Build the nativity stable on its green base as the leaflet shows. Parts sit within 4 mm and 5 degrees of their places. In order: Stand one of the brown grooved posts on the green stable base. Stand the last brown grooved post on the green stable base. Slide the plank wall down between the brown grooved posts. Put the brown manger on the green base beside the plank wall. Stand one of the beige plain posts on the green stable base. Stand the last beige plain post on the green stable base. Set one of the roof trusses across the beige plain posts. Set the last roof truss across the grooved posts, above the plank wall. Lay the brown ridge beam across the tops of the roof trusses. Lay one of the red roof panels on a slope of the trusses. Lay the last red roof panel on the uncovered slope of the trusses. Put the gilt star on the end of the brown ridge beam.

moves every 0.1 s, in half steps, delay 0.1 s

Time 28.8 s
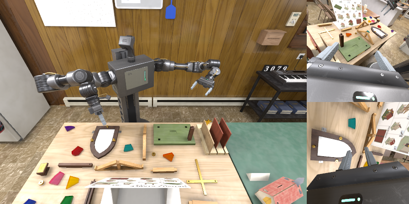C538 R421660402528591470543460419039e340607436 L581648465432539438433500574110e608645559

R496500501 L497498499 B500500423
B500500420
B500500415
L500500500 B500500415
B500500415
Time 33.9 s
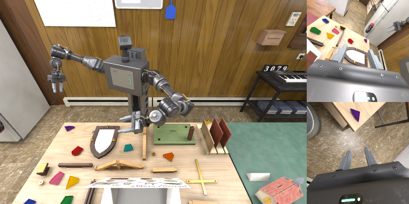C538 R315660483493591460461460417039e293607564 L454646383407535505492464593047e551648427

L466500457547466504500
L468506457547466504500
L467508461547468506500
L468510459549468506500
L469514460549468506500
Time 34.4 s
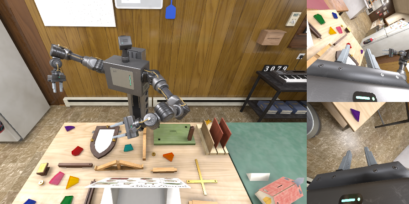C538 R315660483493591460461460417039e293607564 L447647373405532494473433569047e545652424

L469516460549468506500
L469518462549468506500
L468520464549468506500
L471520462549468506500
L473524463548468508500
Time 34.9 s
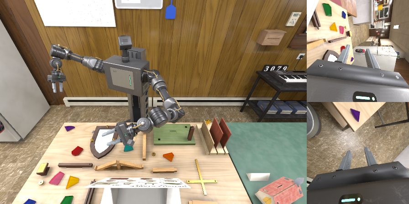C538 R315660483493591460461460417039e293607564 L439652363407532481464409522047e535657421

L472524465548466508500
L471528467548466508500
L473528467546466507500
L474532470546466507500
L474532470546466507500
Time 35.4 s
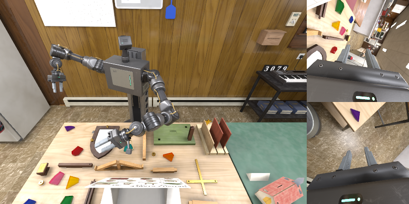C538 R315660483493591460461460417039e293607564 L432659354412537469471408475047e527661419

L476532471546466507500
L476532473544464507500
L478534473544462509500
L477536475544462509500
L479538476542462508500
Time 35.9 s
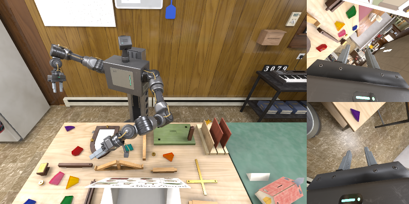C538 R315660483493591460461460417039e293607564 L426668348420545459491424435047e517664418

L480536478540460507500
L484538480540458507500
L482538483540458507500
L482540483538456507500
L484540484535456508500
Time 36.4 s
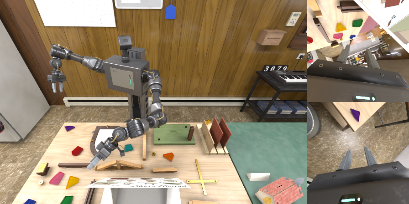C538 R315660483493591460461460417039e293607563 L422676343432554451518448417047e509665417

L486540487535454508500
L489542490533452507500
L488540492532452507500
L490540492530450506500
L491538495527450507500
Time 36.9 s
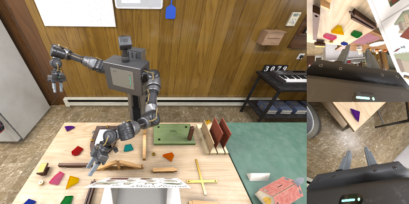C538 R315660483493591460461460417039e293607563 L419686340449565444554474420047e497667417

L492538497525448507500
L496538499523448506500
L496538501523446506500
L499536504520446505500
L500534506518444504500
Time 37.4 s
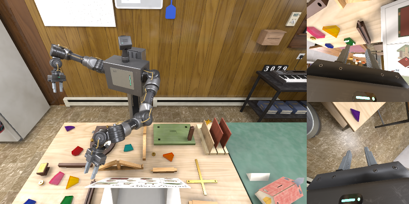C538 R315660483493591460461460417039e293607563 L417697340473576441588494452047e483668420

L502534507514444503500
L504534508511446504500
L504536506508450503500
L504536501506458502500
L503530497504472501500
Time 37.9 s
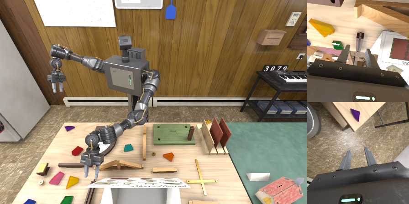C538 R315660483493591460461460417039e293607564 L418705341497581442600500494047e473669423

L502518494502486501500
L501508496500494500500
hold
L500500500
hold
hold
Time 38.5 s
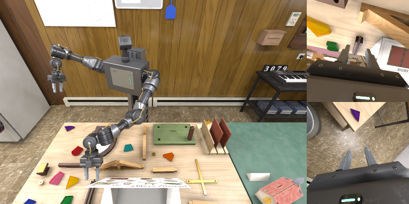C538 R315660483493591460461460417039e293607564 L418708340501582443600500501047e471668423

L501502498500500500490
L501506498
L499508496
L499510496500502500500
L500510494
L500510494
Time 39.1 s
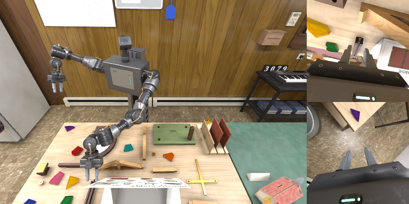C538 R315660483493591460461460417039e293607564 L418710339500582443600500500037e471668423

L500510494
L500508494
L500508494
L500508494
L500510494
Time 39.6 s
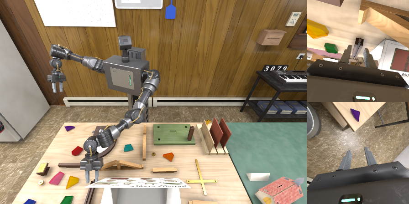C538 R315660483493591460461460417039e293607564 L418712337500582443600500500037e470667423

L500510494
L500508494
L502508494
L500508494
L500510494
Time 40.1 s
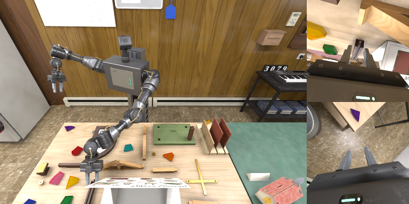C538 R315660483493591460461460417039e293607564 L418714336500582443600500500037e468665424

L500510494
L500510494
L500506494
L501506496
L501504498
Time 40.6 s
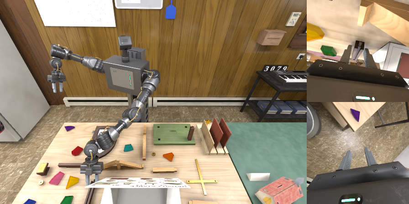C538 R315660483493591460461460417039e293607564 L418717334500582443600500500037e466664424

hold
hold
hold
L500500500500500500463
hold
hold
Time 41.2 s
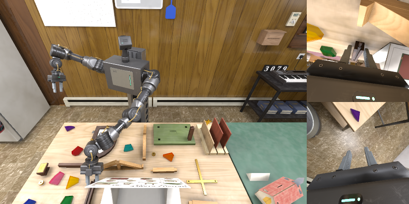C538 R315660483493591460461460417039e293607564 L418717334500582443600500500024e466664424

hold
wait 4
L500480500
L499458497
L496432494
L491416490497504501500
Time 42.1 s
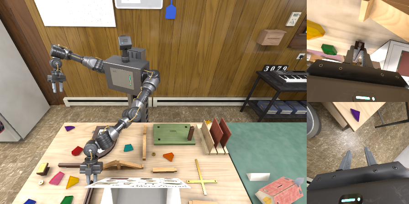C538 R315660483493591460461460417039e293607564 L418712334500582443600500500023e466661423

L485400482493510502500e495444490
L482394473489518502500
L483396471482528502500
L488408475476538502500
L495414479468544502500
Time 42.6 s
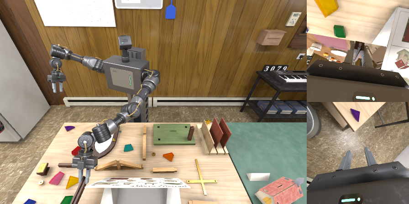C538 R315660483493591460461460417039e293607564 L414691329492578437599501489023e467651421

L501418484464544500500
L506422489463544498500
L507420492459542496500
L512424496458540494500
L517428500456538491500
